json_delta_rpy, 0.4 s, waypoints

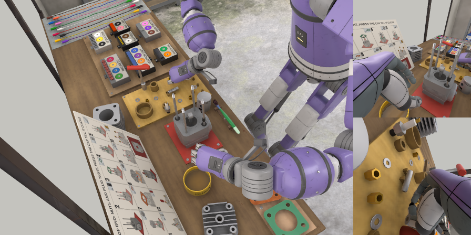R 390 -259 15, -10 -56 -82, 98 -18 0, 1, tips 17 35 106, 18 57 108, 6 44 67, -10 41 60. L 479 170 153, -29 -55 -78, -78 61 -14, 28, tips 15 -25 125, 21 -69 125, 4 -68 125, -13 -69 122. Base. Camera 678 537 891, -18 -57 -80, -89 43 -11

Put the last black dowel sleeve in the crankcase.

{"right": {"position": {"x": 0.0, "y": 0.0, "z": 4.0}, "grip": 0.00, "thumb": {"thumb_x": 0.7, "thumb_y": 2.8, "thumb_z": -1.2}, "index": {"index_x": 0.1, "index_y": -1.9, "index_z": -0.8}, "middle": {"middle_x": 0.0, "middle_y": 0.2, "middle_z": 0.4}, "ring": {"ring_x": 0.0, "ring_y": 0.0, "ring_z": 0.1}}, "left": {"position": {"x": -0.1, "y": 0.0, "z": -0.3}, "thumb": {"thumb_x": 0.1, "thumb_y": -0.1, "thumb_z": 0.0}, "index": {"index_x": 0.0, "index_y": 0.8, "index_z": 0.0}, "middle": {"middle_x": 0.0, "middle_y": -0.1, "middle_z": 0.0}}, "base": {"forward": -0.1, "left": 0.0, "turn_left": 0.0}}
